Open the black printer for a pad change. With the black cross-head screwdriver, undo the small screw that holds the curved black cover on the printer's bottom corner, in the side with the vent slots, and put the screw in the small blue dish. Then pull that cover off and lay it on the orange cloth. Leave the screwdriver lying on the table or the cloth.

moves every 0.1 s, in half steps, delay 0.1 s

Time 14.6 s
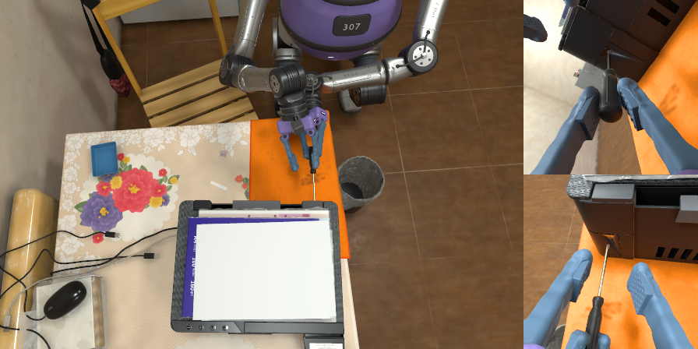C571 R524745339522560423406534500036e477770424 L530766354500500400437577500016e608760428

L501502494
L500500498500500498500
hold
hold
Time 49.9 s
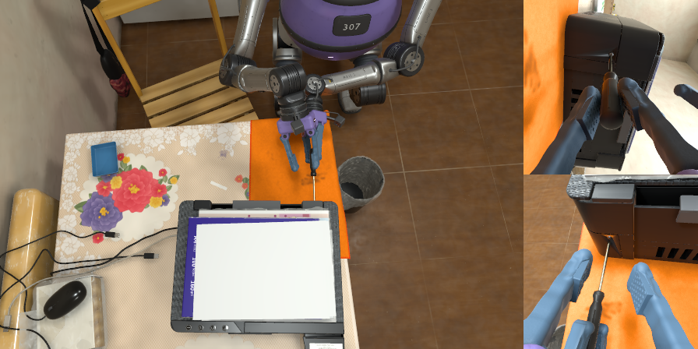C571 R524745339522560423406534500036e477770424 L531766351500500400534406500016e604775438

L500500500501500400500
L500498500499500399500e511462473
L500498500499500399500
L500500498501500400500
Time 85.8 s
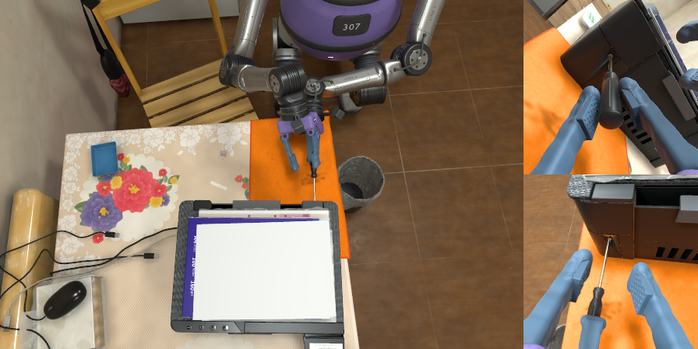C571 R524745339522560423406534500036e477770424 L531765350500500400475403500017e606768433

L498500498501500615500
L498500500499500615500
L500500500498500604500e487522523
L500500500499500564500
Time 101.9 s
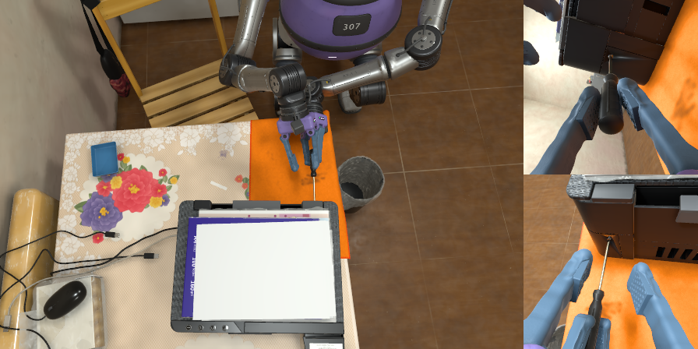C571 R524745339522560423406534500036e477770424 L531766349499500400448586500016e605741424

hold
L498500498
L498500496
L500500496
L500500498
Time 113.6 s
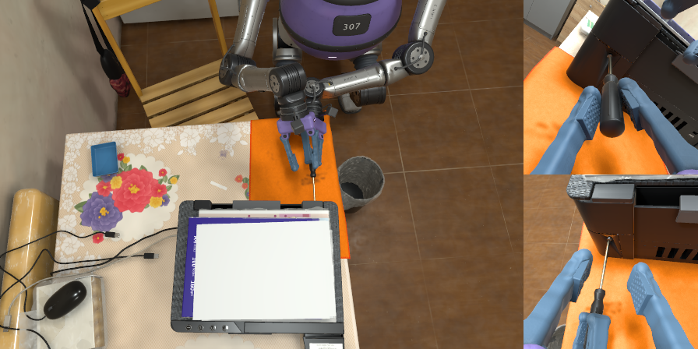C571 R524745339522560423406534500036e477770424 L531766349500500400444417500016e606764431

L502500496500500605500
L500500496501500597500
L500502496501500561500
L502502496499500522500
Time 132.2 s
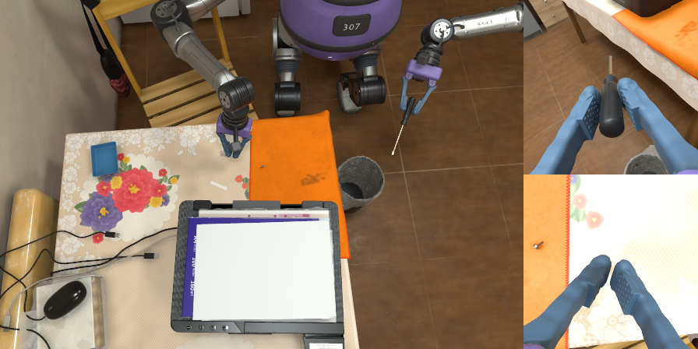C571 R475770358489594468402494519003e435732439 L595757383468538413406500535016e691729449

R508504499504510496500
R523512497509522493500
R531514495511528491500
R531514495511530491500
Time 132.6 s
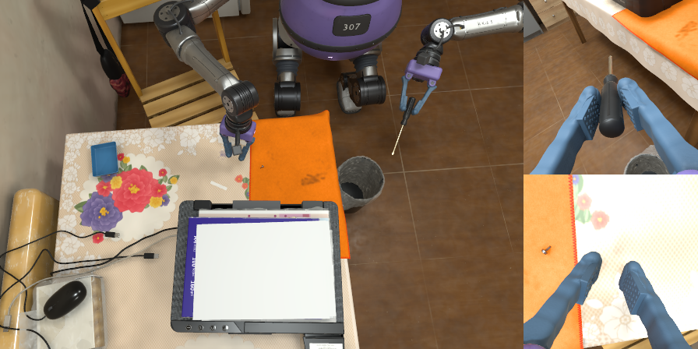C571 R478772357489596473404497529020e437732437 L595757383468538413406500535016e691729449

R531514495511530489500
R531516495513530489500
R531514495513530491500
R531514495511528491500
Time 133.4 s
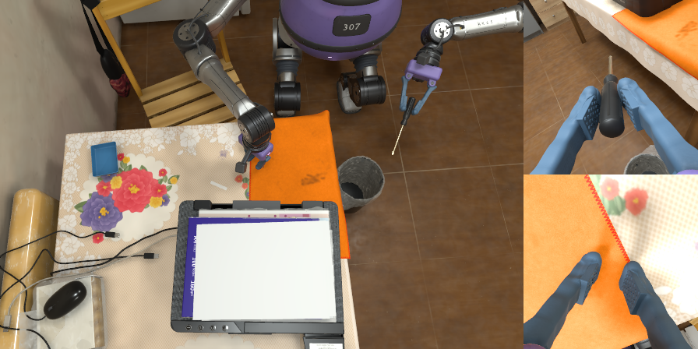C571 R492779355497600497428500570020e452736424 L595757383468538413406500535016e691729449

R516520498507516495500
R512524497502510496500
R506518499500506498500
R502508500
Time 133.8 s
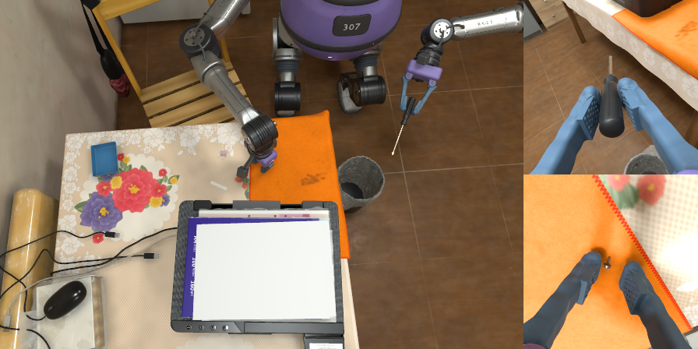C571 R495783355500600500435500576020e454738423 L595757383468537413406500535016e691729449

hold
R500500500500500500500
R500500500500500500497
R500504498
R500510498500500500494
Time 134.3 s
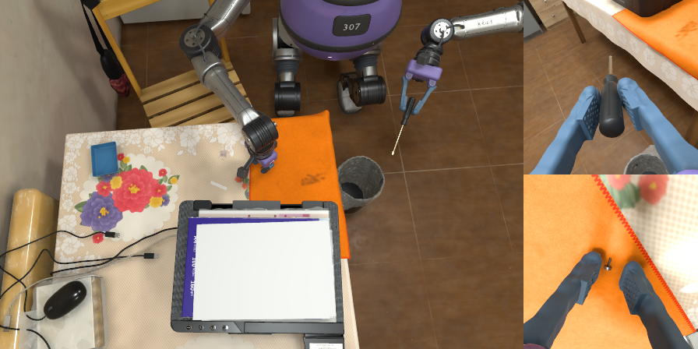C571 R495784355500600500435500576017e454738423 L595757383468537413406500535016e691729449

R502514500
R502512500
R500508500
R500506500
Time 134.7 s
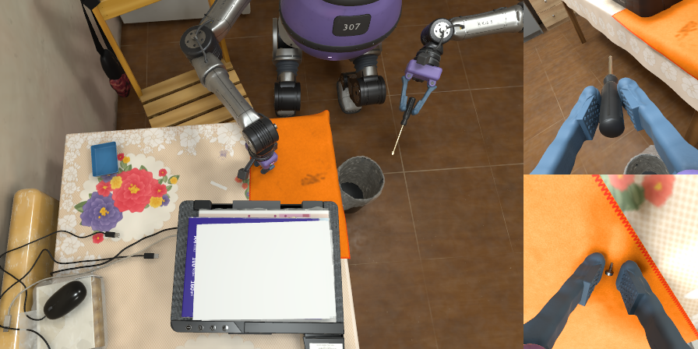C571 R495786354500600500435500576014e454739423 L595757383468537413406500535016e691729449

R500506500500500500493
hold
hold
hold
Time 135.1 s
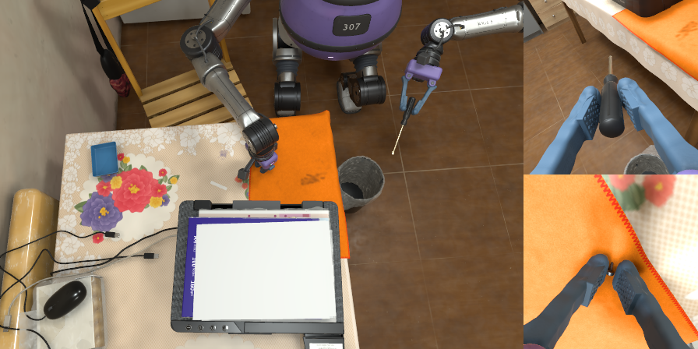C571 R495786354500600500435500576007e454739423 L595757383468537413406500535016e691729449

R498506500500500500497
R498506500500500500504
hold
hold
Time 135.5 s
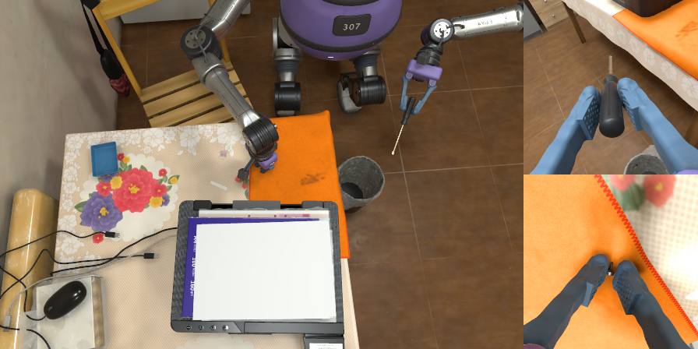C571 R495786354500600500435500576007e454739423 L595757383468537413406500535016e691729449

hold
hold
hold
hold
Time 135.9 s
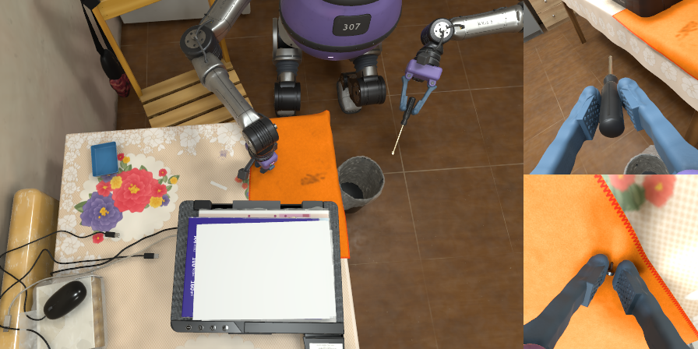C571 R495786354500600500435500576007e454739423 L595757383468537413406500535016e691729449

hold
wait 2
R500502500
R500498500
R500492500
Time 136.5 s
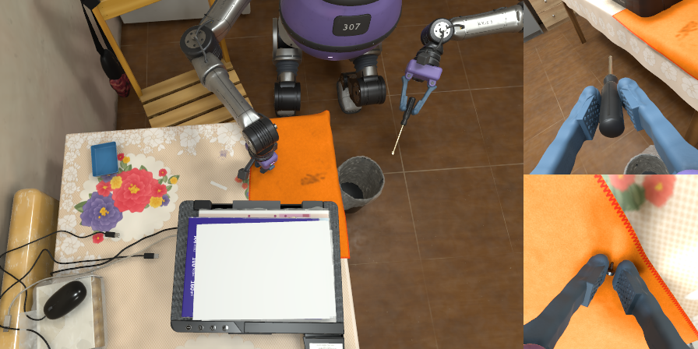C571 R495786354500600500435500576007e454739423 L595757383468537413406500535016e691729449

R500486500
R500484500
R498486500
hold
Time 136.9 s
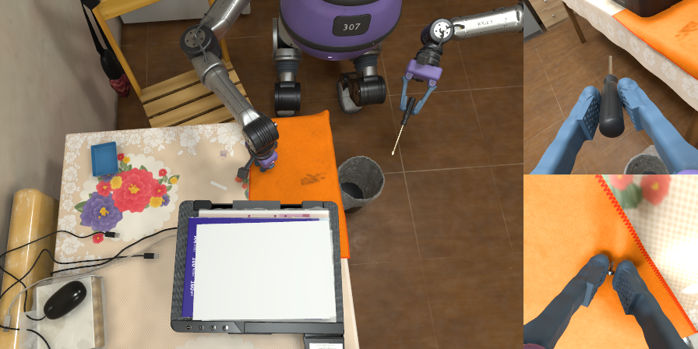C571 R495783354500600500435500576007e454738423 L595757383468537413406500535016e691729449

R500498500
hold
hold
hold
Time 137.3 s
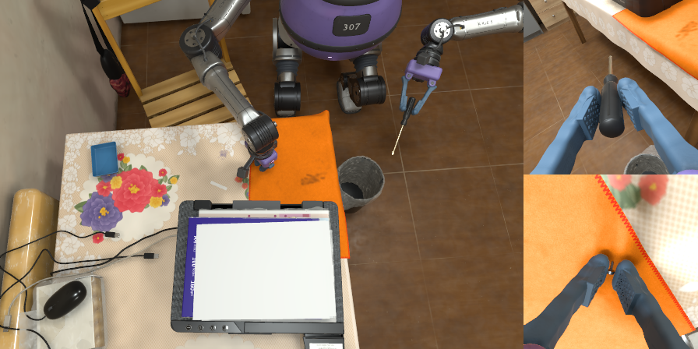C571 R495783354500600500435500576006e454738423 L595757383468537413406500535016e691729449

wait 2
R492500501
R482500502
R468500502500500502500
R453500505498498502500
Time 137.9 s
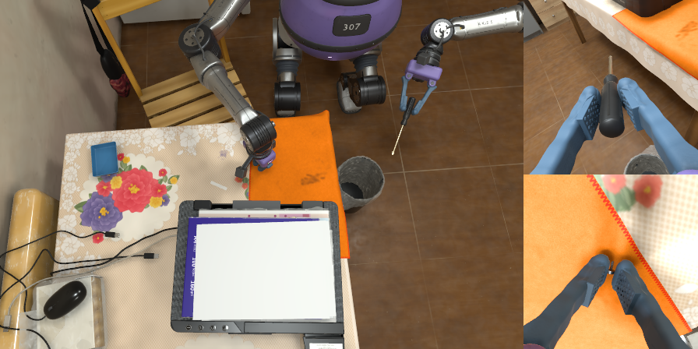C571 R493783355500600500435500576006e452738424 L595757383468537413406500535016e691729449

R441498505498498502500
R433498506498498504509
R429500506498498504500
R431500508498496504500
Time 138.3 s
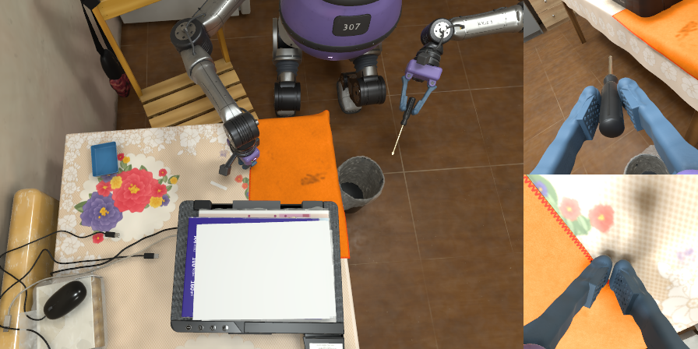C571 R481783356498600498434500575001e447737428 L595757383468537413406500535016e691729449

R455500505
hold
hold
R512498497500486498515 L500500500
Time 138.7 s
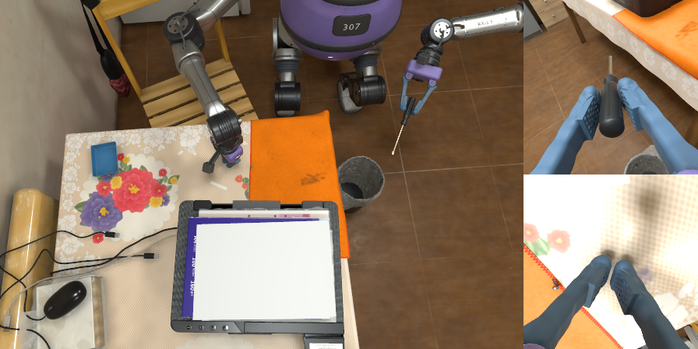C571 R472783357497600497433500574003e442737432 L595757383468537413406500535016e691729449

R523498497500472496500
R529496495500466496500
R529496495501466494500
R529496493501468494500
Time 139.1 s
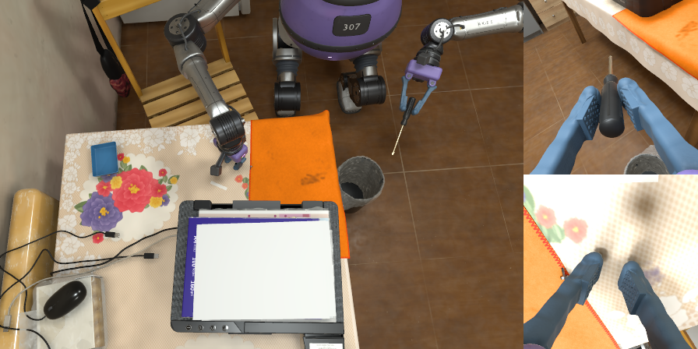C571 R476782356499600497421501562018e444737430 L595757383468537413406500535016e691729449

R529498493500468496500
R529500495500470496500
R528504497500476496500
R527508495500484498500
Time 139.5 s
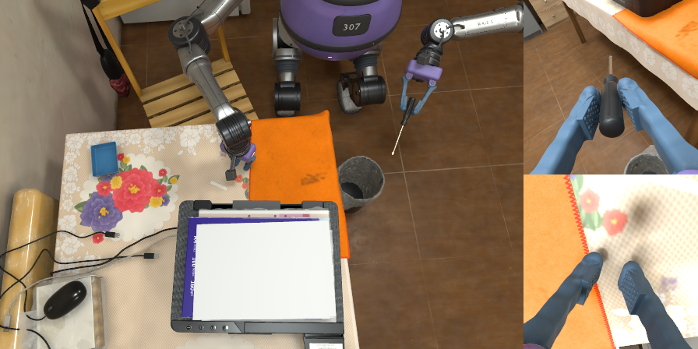C571 R483782355504600498408505539018e447737428 L595757383468537413406500535016e691729449

R525510495500490498500
R514508498
hold
hold
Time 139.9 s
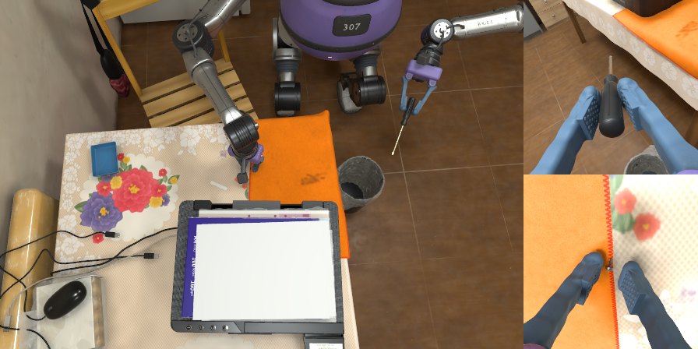C571 R487783354505600498406506533018e449738426 L595757383468538413406500535016e691729449

R500500500
R500502500500498500496
R502506500500496500500
R502510500500496500500
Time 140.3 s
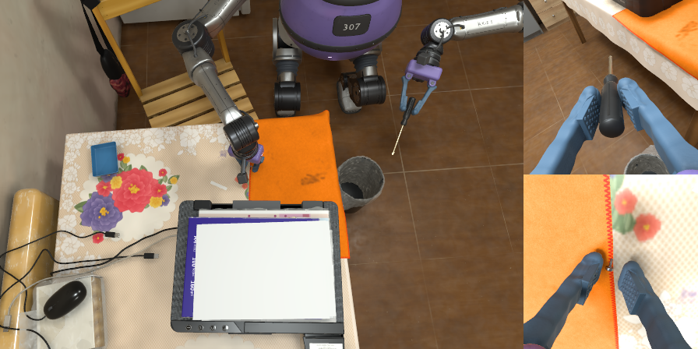C571 R487784354506600498405506532018e449738426 L595757383468537413406500535016e691729449

R502512500500496500500
R500512500
R500508500
R500504500
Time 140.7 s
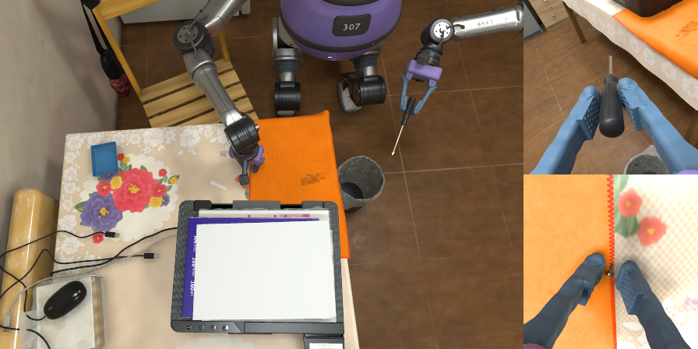C571 R487786354506600499405506530014e449739426 L595757383468537413406500535016e691729449

R500504500500500500495
hold
hold
hold
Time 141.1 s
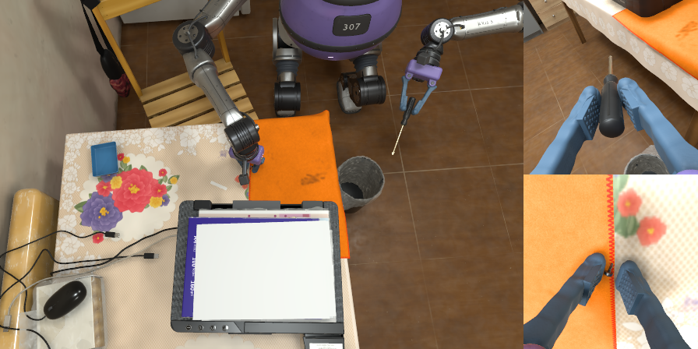C571 R487786354506600498405506530008e449739426 L595757383468537413406500535016e691729449

R500502500500500500497
hold
hold
R500502500500500500508
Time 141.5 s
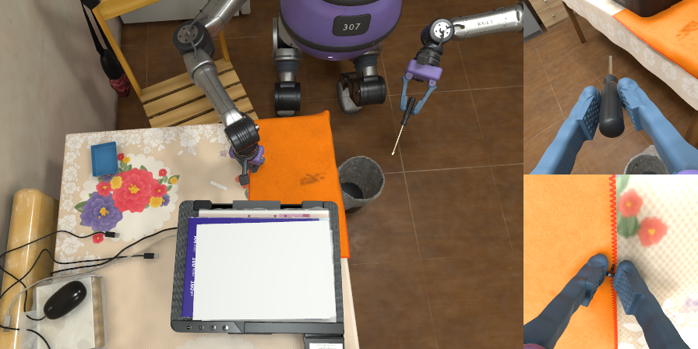C571 R487786354506600498405506530008e449739426 L595757383468537413406500535016e691729449

hold
hold
hold
hold
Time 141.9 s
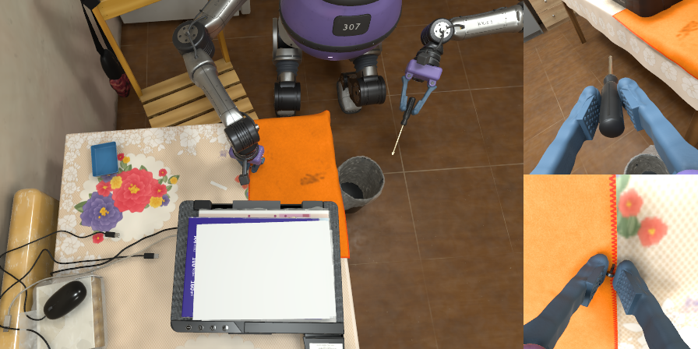C571 R487786354506600498405506530008e449739426 L595757383468537413406500535016e691729449

hold
R500498500
R500496500
R500492500
R500488500
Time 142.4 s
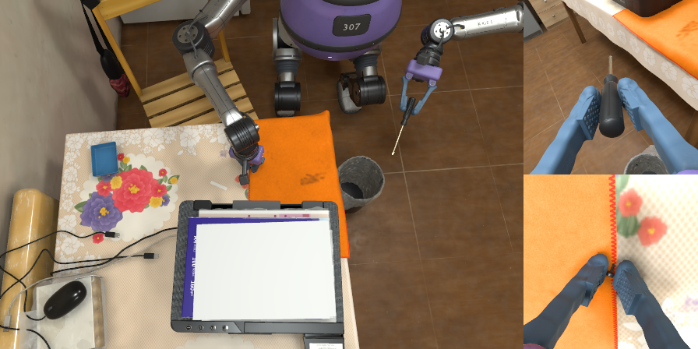C571 R487786354506600498405506530008e449739426 L595757383468537413406500535016e691729449

R500488500
R500492500
R500496500
R500498500
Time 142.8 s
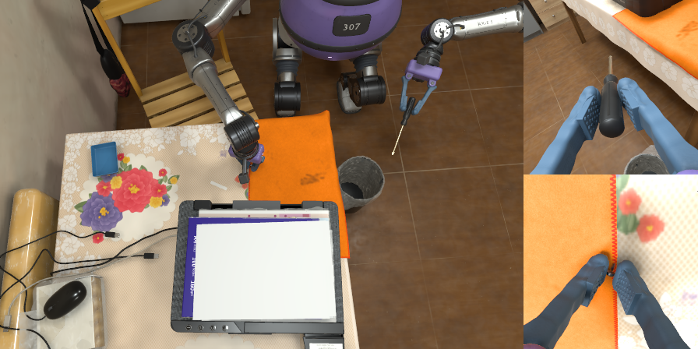C571 R487784354506600498405506530007e449738426 L595757383468537413406500535016e691729449

hold
hold
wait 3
R494508501
R486514502500502502500
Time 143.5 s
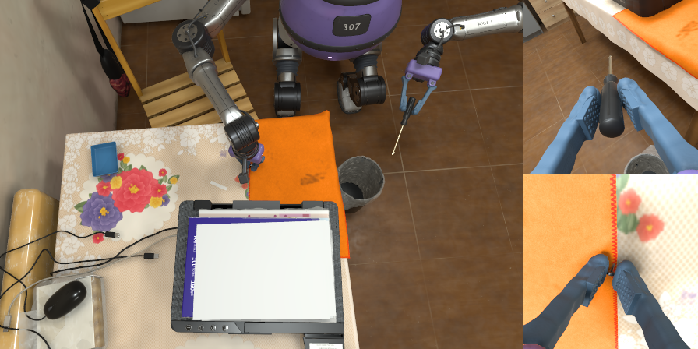C571 R487784354506600498405506530006e449738426 L595757383468537413406500535016e691729449

R473514503502506502500
R463508504502508502500
R449504506502510504500
R437504509501510506500
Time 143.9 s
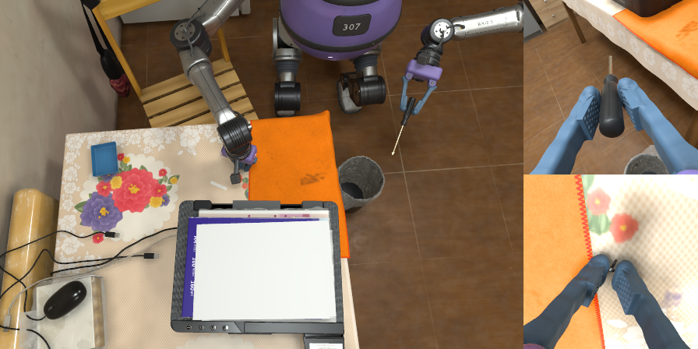C571 R481786355504600499406504534006e447739428 L595757383468537413406500535016e691729449

R426502510501510506500
R418502511502508504500
R416502511
R416500511
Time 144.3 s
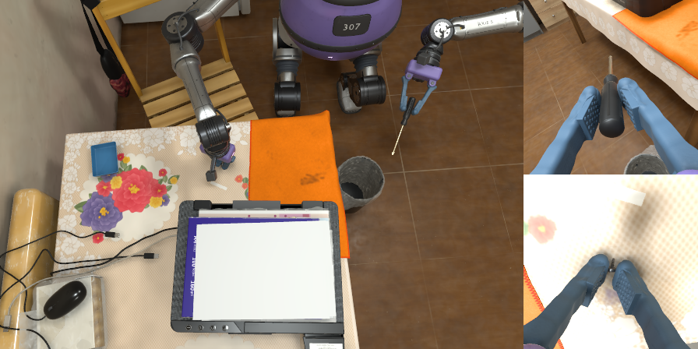C571 R462787357500600500408500540007e440738434 L595757383468537413406500535016e691729449

R418500509
R418500511
R416500511
R416500511
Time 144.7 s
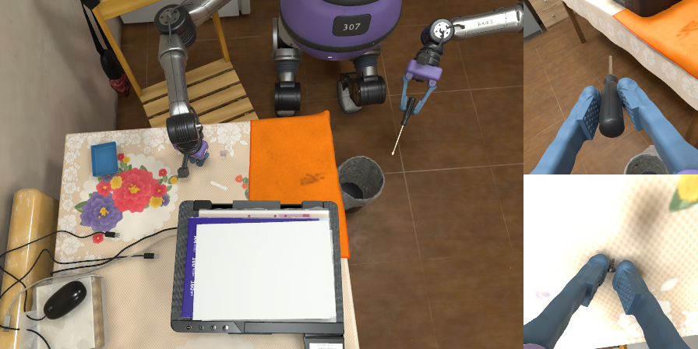C571 R446786359500600500408500540007e436737438 L595757383468537413406500535016e691729449

R418500509
R418500509
R416500511
R418500511
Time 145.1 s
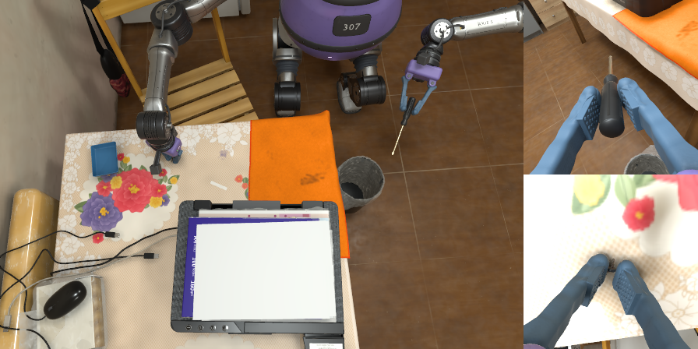C571 R427786362501600500408500540007e434736441 L595757383468537413406500535016e691729449

R424500509
R433500508
R443500508
R453500505
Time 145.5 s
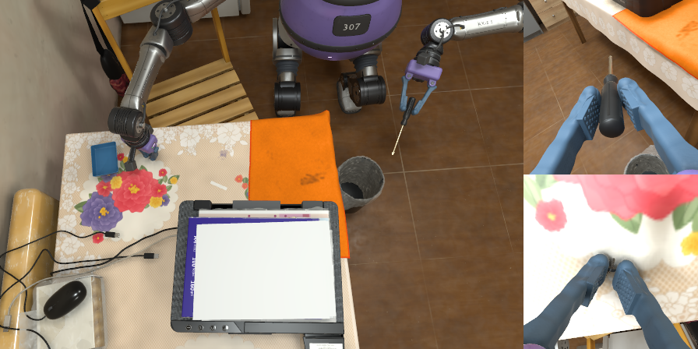C571 R411786364501600500408501540007e434735441 L595757383468537413406500535016e691729449

R463500504
R475500503
R488500501
R496500500
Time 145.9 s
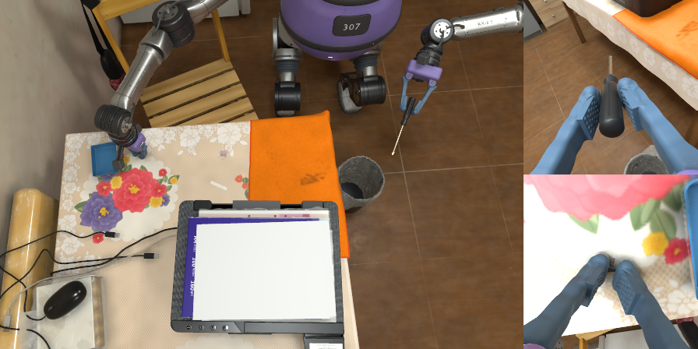C571 R404786365501600500408501540007e436734438 L595757383468537413406500535016e691729449

hold
hold
R500500500500500500505
hold
hold
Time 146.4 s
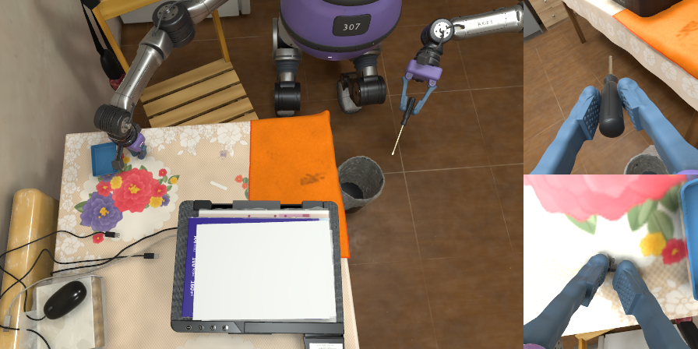C571 R404786365500600500408500540008e436734438 L595757383468537413406500535016e691729449

R500500500
R498500498500494500500
R499500492500486500500
R499502490500484500500
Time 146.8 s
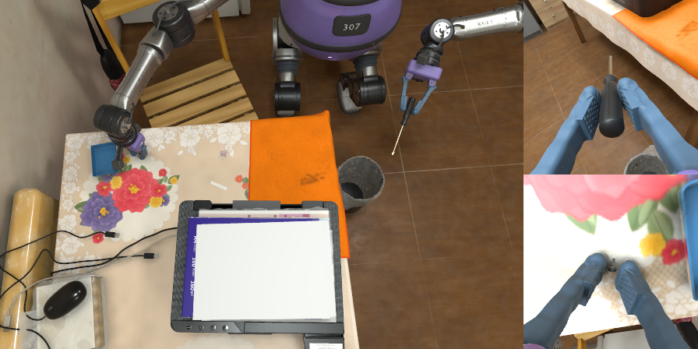C571 R404786364500600500408500538012e436734438 L595757383468537413406500535016e691729449

hold
hold
R500504500
R500504500500500500495
hold
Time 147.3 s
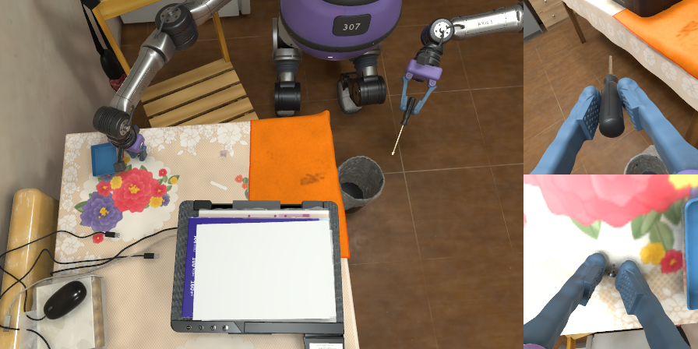C571 R404786363500600500405500532012e438733436 L595757383468537413406500535016e691729449

hold
hold
hold
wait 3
R498490500496500502500
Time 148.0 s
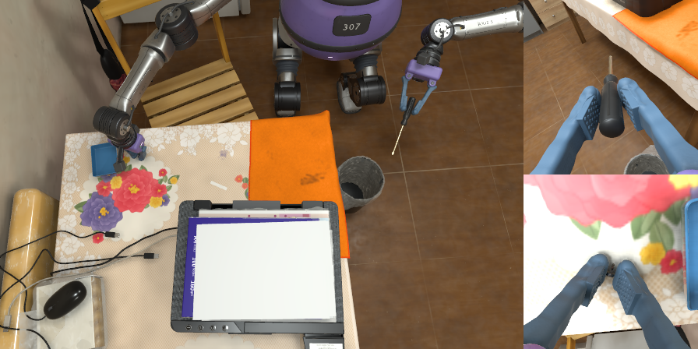C571 R404787363500600500405500532007e438733436 L595757383468537413406500535016e691729449

R494476497489500505500
R478466496479500508500
R461466490473500509500
R441476487469500509500
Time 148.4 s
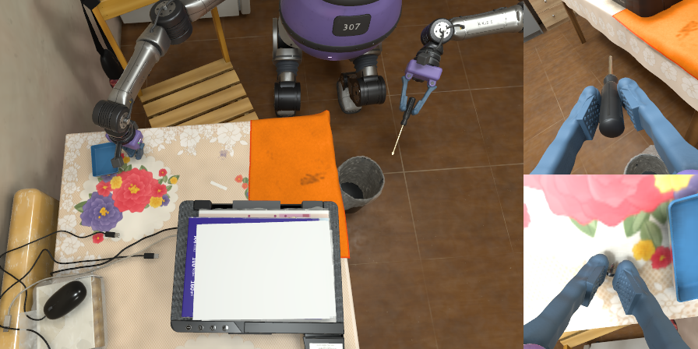C571 R402782362497600491405499532007e433733442 L595757383467537413406500535016e691729449

R432488482467500510500
R429496484469500511500
R435504485473500509500
R449512488479500508500
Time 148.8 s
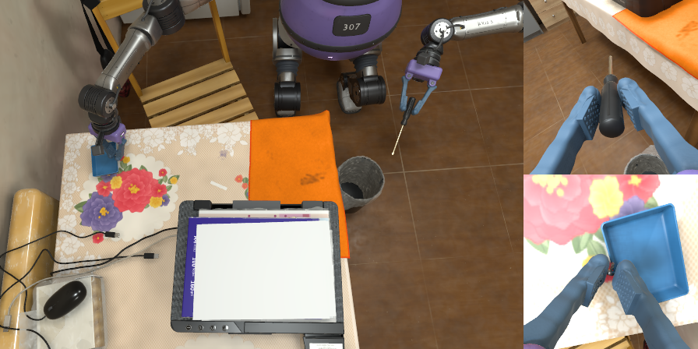C571 R388779359489594469405500532006e428733449 L595757383468537413406500535016e691729449

R465520492487500505500
R480520496
R494520497
R498514500
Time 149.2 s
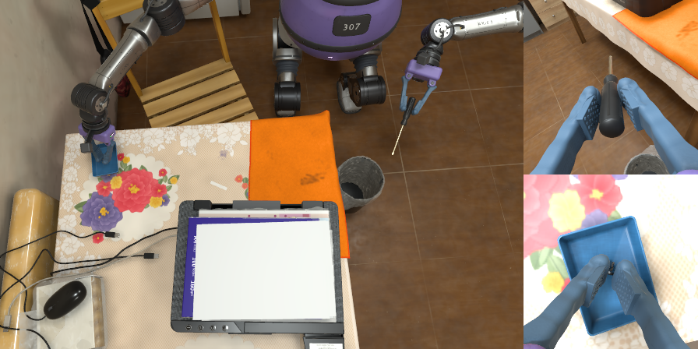C571 R379783357486590459405500532004e428735449 L595757383468538413406500535016e691729449

R500510500498500500508
hold
hold
hold
